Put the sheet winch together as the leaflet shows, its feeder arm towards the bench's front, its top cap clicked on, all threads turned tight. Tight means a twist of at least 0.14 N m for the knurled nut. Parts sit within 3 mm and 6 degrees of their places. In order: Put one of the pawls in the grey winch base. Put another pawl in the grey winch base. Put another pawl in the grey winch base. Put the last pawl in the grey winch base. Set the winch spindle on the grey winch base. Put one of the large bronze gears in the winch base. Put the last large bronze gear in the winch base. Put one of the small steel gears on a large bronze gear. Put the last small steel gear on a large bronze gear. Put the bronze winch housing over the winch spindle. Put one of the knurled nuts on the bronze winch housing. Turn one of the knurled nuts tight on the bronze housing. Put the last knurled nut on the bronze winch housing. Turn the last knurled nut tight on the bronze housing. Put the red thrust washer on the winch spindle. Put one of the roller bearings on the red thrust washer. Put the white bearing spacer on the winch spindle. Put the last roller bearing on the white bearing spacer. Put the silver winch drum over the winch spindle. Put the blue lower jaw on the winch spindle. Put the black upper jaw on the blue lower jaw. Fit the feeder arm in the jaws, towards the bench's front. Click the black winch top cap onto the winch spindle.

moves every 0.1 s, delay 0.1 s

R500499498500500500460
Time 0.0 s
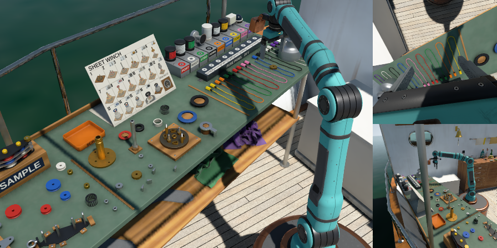C539 R598724649500600500417500444110

R493502491500501500460
R483506479501503500460
R468512464501505501460
R457517451502507501464
R451522444502508501500
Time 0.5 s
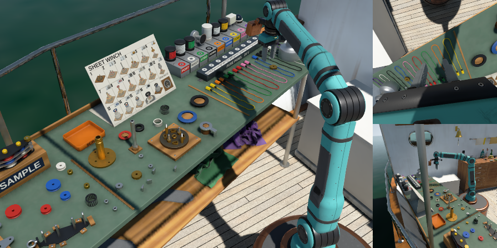C539 R591728642500600501415500447028

R449523441502508501500
R449523441502508501500
R449522441501508502500
R449522441501509502500
R449522442501509502500
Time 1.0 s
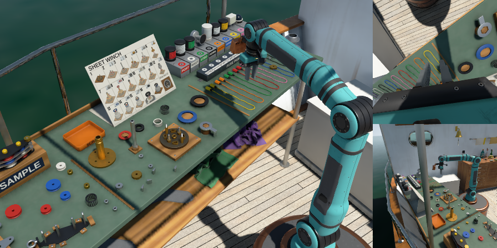C539 R568738617499600504409501458023

R448523442502509501500
R448523442502508501500
R449523441502508501500
R449523442501508502500
R449523441501508502500
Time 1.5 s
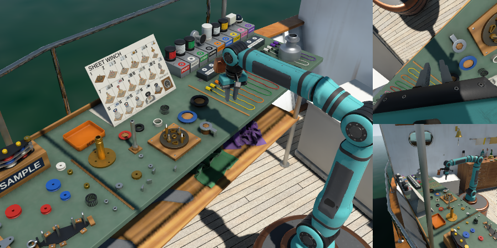C539 R545749591499600507405501470023

R449523442501509501500
R449522442501509501500
R449523442501509501500
R448523442501508501500
R449523442502508501500
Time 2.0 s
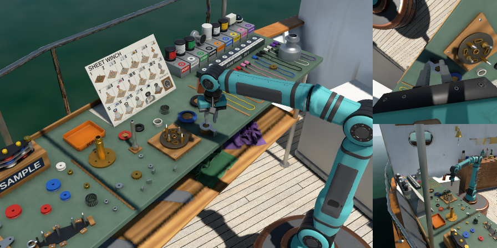C539 R522759566499600510401501483023

R449523442502508501500
R449523442501508501500
R450522443501508501500
R450523445501508501500
R458523453501507501500
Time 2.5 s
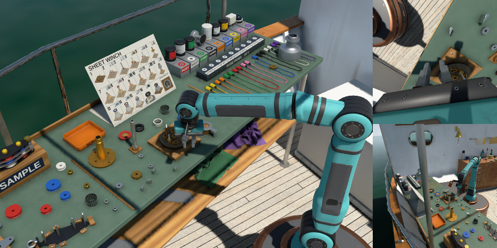C539 R499770541500599513400500496023

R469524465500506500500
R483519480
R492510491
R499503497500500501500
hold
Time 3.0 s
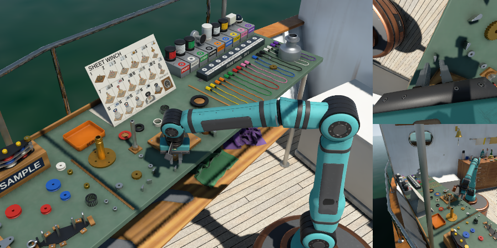C539 R488778530501599514400501502023

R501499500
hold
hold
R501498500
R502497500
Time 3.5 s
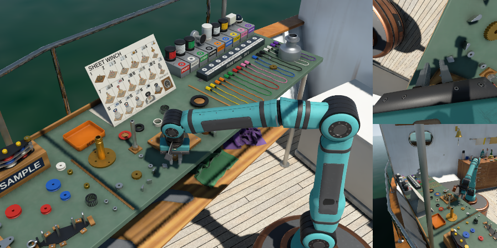C539 R488779530500599514400500502023

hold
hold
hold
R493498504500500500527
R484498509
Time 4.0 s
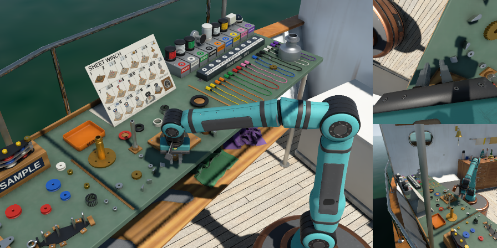C539 R488778530500599514400500502023

R473498514
R468498517
R471499516
R478500512
R488500506
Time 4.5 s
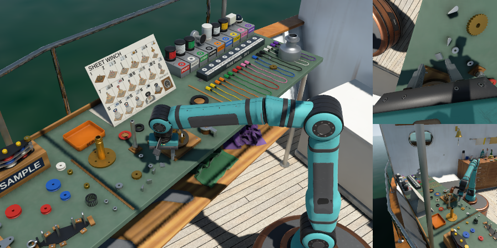C539 R476778536501599514400500502050

hold
hold
R502499500
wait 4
R502498499
hold
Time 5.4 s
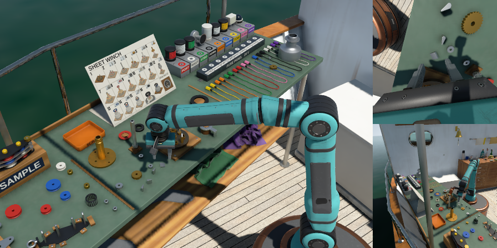C539 R474778537500599514400500502050

hold
hold
R501501500499510500483
R501502500498520500500
R501504499497529501500
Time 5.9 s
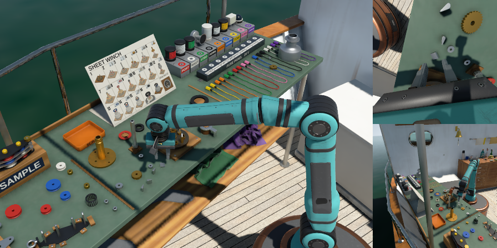C539 R474779537501599513400500508033

R500505499497531501500
R501505499497533501500
R500506499497533501500
R500506499497534502500
R500505499497533502500
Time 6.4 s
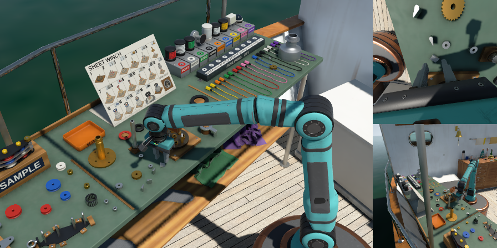C539 R474782537505600507416500554033

R500505499497533503500
R500505499497533503500
R500505499498534503500
R499505499498533503500
R499505499499530503500
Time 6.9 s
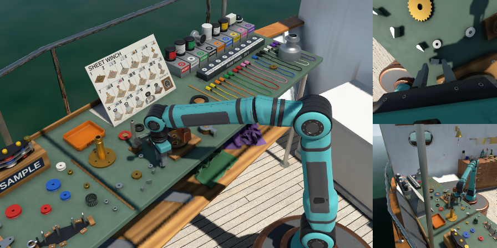C539 R473784536503600501454500589033

R499504500499524502500
R501501500499515501500
hold
hold
hold
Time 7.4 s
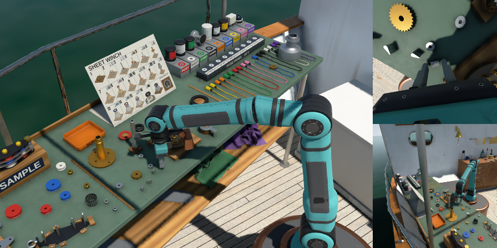C539 R473786536500600500480500598033

hold
R501503500
R501507500
R501509500
R501507500
hold
R501501500
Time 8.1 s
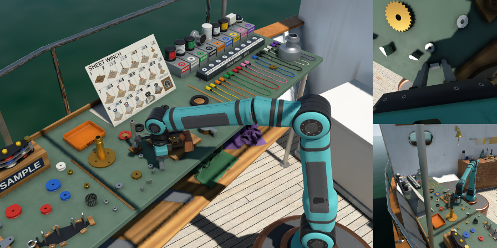C539 R473789536500600500480501598033

hold
R501499500501500500466
hold
hold
hold
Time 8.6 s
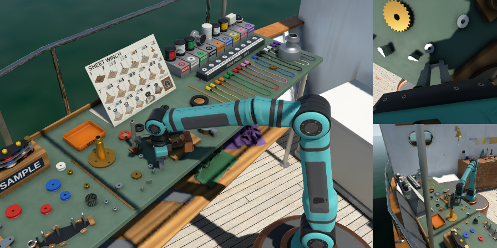C539 R473790537501600500480500598021

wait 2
R501487501
R500477505
R495476519
R491488531
R491506530
R495517517
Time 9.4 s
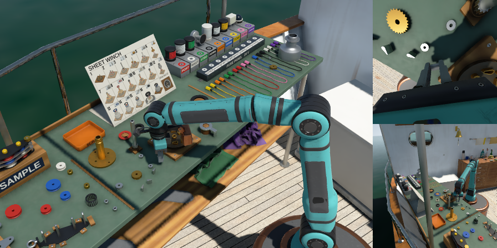C539 R471783542501600500480500598021

R500516505500501501500
R502508500
hold
hold
hold
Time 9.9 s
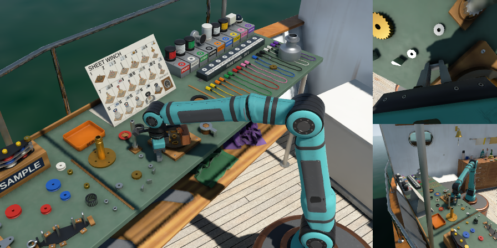C539 R470789546500600500480500598021

R501500500
R501502500
hold
hold
hold
R501499500500500500515
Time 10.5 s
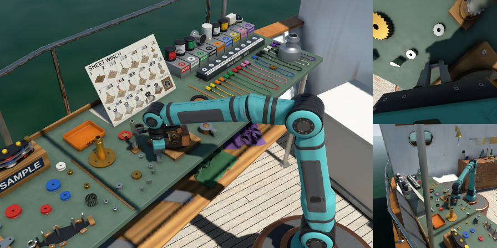C539 R470790546500600500480500598021

hold
hold
hold
R501496499
R501486499
R502474500500500500514
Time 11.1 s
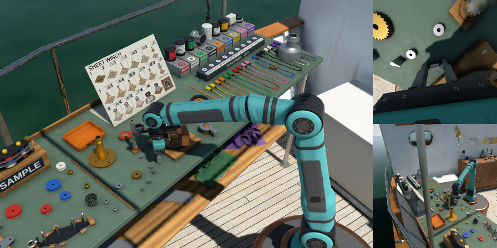C539 R470790546500600500480500598036

R504468501
R507471501
R506482501
R504491500
hold
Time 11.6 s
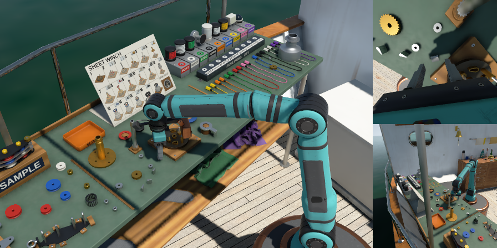C539 R471779547500600500480500598050

hold
hold
R501498500500489500482
R501498501500478500500
R501499502500468500500
R501499502500466501500
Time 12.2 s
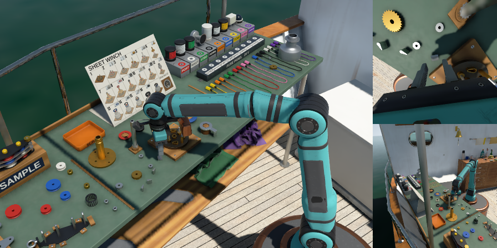C539 R471779547501600500470500595032

R501499502500464501500
R501499502500464501500
R501499502500464500500
R500499501500464500500
R500499501499464501500
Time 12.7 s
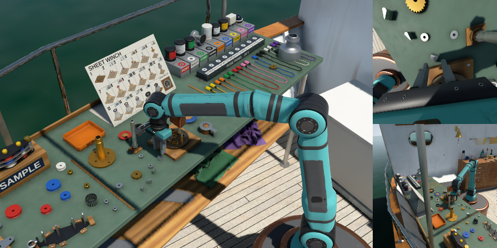C539 R471779548500600500425500566032

R501499501499464501500
R501500502498464501500
R501500502498464501500
R501502501496464501500
R502503500493467500500
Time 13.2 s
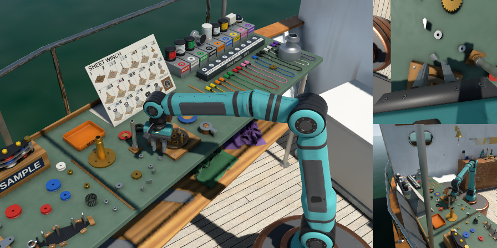C539 R471779548500600497401500516032

R502509497485477499500
R502515495477488497500
R502517495477497497500
R502516496482500497500
R502512497490500499500
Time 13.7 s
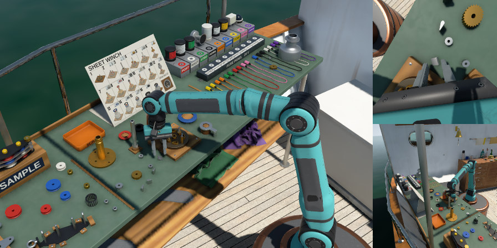C539 R471785547505597475401500483032

R502510498496500499468
R501507499499500500500
hold
R502504500
hold
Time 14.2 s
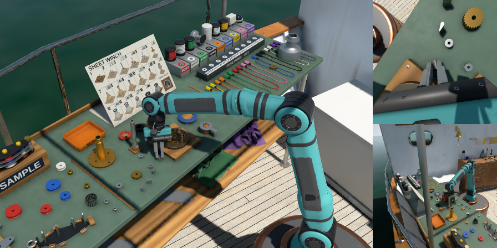C539 R471787546505594466401500483010

hold
hold
hold
hold
hold
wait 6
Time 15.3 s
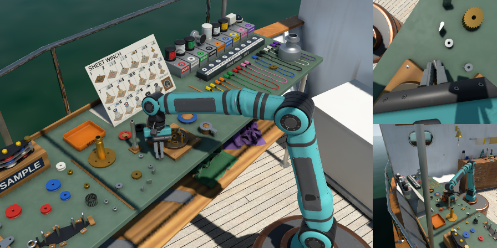C539 R471787547505594466401500484010

hold
hold
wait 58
R502501500500500500528
R502498500
R502496499
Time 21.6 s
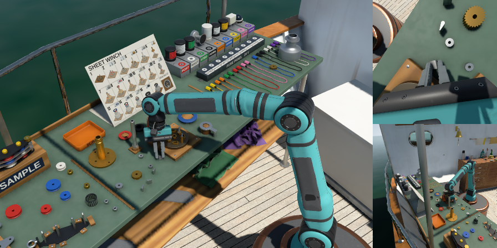C539 R471788547506594466401501484026

R504493499
R505491500
R503491501
R502487502501500500500
R502483502
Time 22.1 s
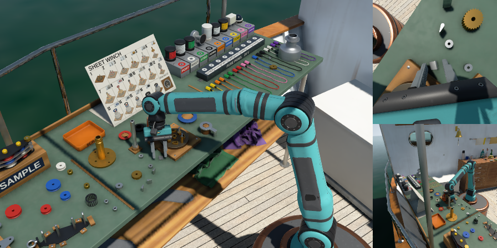C539 R471786546505594465401500484037

R502480501
R502483500
R501489499
hold
hold
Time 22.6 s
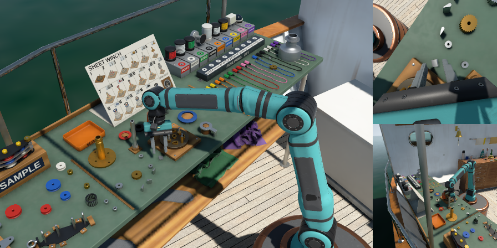C539 R471780547506594466401500484038

hold
hold
R501499502508500501493
R500499504515502503500
R500499504521509503500
R500499504521518502500
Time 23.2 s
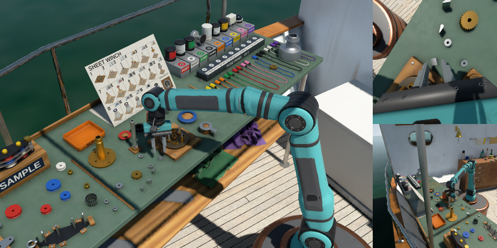C539 R471780547504597476401500485031

R501499503518526501500
R500499501513531500500
R501498500509534499500
R501499499505535499500
R501499499503536499500
